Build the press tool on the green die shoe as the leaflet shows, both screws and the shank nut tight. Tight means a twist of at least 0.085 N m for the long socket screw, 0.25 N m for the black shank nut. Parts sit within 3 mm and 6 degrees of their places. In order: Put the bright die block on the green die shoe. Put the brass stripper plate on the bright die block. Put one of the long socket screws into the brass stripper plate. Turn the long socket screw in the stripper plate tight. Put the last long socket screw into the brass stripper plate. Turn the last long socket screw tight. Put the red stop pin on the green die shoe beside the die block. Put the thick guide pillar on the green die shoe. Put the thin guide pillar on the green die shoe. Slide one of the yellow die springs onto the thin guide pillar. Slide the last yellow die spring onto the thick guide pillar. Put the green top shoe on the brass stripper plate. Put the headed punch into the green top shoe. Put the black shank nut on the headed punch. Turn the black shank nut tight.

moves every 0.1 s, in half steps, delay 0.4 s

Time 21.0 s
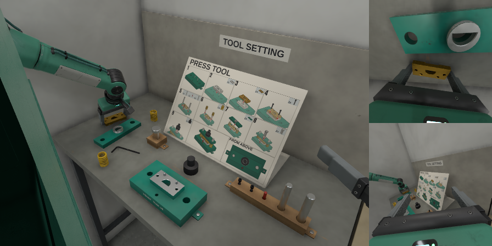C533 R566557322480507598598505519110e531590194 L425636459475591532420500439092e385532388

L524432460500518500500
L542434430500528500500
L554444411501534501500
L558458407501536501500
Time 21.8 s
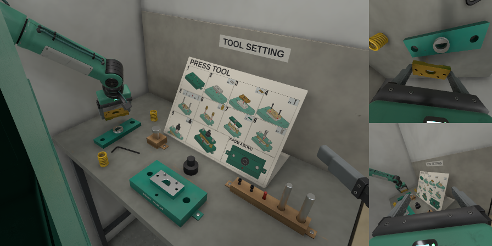C533 R566557322480507598598505519110e531590194 L433623447482591537411501455092e380514391

L558480404500538500500
L558482404500538500500
L560482402500538500500
L558482404500538500500
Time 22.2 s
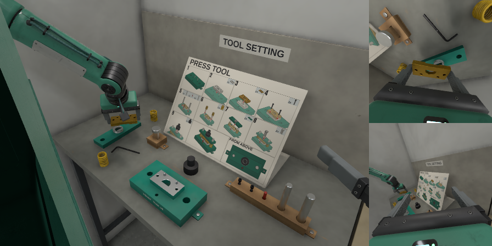C533 R566558322480507598598505519110e531590194 L446617427493591540401500483092e379507392

L558484404501538499500e507550490
L557486405501538499500
L554488408500536500500
L553490410500534500500
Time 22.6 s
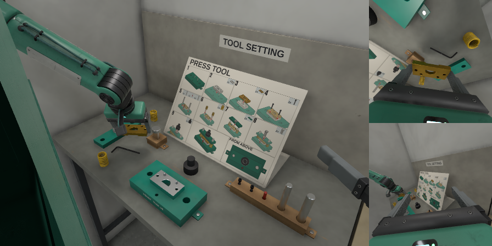C533 R566557322480507598598505519110e531590194 L459614407505591540401500512092e379513391

L550496412500534500500
L547500418501532499500
L543510425501528499500
L538522434500524500500
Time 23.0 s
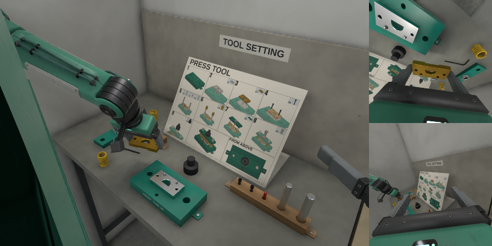C533 R566557322480507598598505519110e531590194 L472612387516591538408500539092e380525388

L526534455500518500500
L513536474500510500500
L504524487e508514494
hold
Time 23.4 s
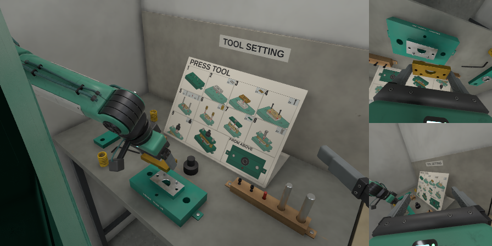C533 R566557322480507598598505519110e531590194 L482613370525591533420500560092e385540383

hold
hold
hold
L500500497500500500500
